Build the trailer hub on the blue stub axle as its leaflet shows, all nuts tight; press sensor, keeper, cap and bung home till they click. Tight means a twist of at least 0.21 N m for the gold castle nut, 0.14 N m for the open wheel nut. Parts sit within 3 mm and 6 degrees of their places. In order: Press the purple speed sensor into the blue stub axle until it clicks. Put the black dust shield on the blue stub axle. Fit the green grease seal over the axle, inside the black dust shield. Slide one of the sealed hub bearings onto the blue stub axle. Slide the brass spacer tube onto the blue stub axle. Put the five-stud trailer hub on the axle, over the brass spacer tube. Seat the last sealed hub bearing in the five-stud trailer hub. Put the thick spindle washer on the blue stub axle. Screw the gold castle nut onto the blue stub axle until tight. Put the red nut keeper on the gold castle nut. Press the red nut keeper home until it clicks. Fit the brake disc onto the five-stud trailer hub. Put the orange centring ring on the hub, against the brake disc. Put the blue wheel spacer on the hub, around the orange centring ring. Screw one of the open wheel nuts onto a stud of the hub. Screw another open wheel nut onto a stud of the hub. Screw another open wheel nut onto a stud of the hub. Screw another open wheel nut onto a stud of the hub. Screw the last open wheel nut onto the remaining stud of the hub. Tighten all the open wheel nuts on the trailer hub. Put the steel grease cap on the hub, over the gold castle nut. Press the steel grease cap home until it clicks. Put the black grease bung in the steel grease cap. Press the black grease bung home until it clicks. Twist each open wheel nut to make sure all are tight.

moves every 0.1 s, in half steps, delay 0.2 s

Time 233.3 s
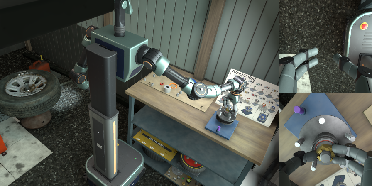C539 R673768545501600500484500599025t500477628i512519630m488519630e598708515 L424865630489599506574512433030t500524645i512477647m488477647e405742588

R496498501500614500500
R496498501500612500500
R496498501500612500500
R496498501500610500500
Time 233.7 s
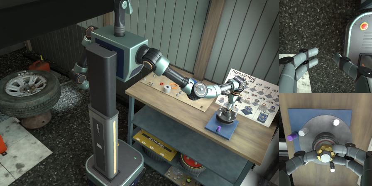C539 R673767544501600500560500580024t500478629i512519630m488519630e598708515 L423865630489599506574512433030t500524645i512477647m488477647e405742588

R496500501500612500500
R496500501500612500500
R496498501500612500500
R496498501500614500500
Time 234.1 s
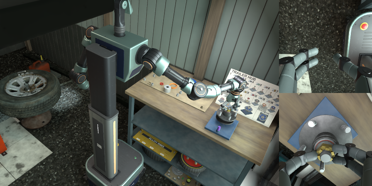C539 R673767544500600499599500511024t500478629i512519630m488519630e599708516 L423865630489599506574512433030t500524645i512477647m488477647e405742588

R496498501500606500500
R496498501500568500500
hold
hold
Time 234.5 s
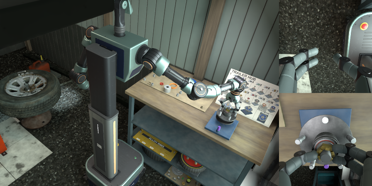C539 R673768544500600500578500437024t500478629i512519631m488519630e599708516 L424865630489599506574512433030t500524645i512477647m488477647e405742588

hold
Rt500505498i500496499m500496499
Rt500499500i500499500m500499500
Rt500498500i500501500m500502500
Rt500497500i500503500m500503500
Rt500496500i500504500m500504500
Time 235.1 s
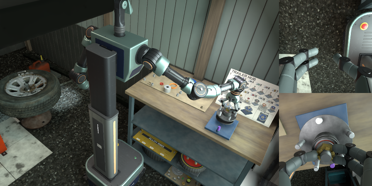C539 R673768545500600500570500429025t500477629i512520631m488519631e599708516 L423865630489599506574512433030t500524645i512477647m488477647e405742588

R498498500t500496500i500506500m500506500
Ri500504500
Rt500499500m500503500
hold
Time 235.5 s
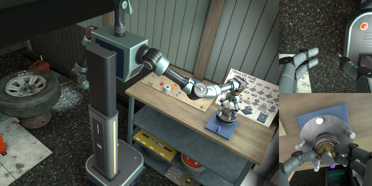C539 R673768545499600500570500429034t500473629i512525631m488524631e599708516 L423865630489599506574512433030t500524645i512477647m488477647e405742588

hold
R498496498500488498500
R498496498500468498500
R498498498500438500500
R496496501500408500500
